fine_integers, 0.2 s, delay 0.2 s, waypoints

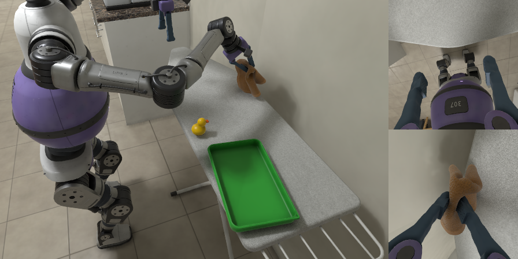R 721 -219 1014, 61 -4 -79, -79 5 -61, 9. L 441 -60 1132, 0 0 -100, 0 -100 0, 100. Camera 176 -1045 1563, 26 69 -68, 93 -36 0
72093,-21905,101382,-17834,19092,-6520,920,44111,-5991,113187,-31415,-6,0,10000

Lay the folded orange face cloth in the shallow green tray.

71225,-21919,100378,-17820,19051,-6561,420,44099,-5988,113192,-31413,-10,1,10000
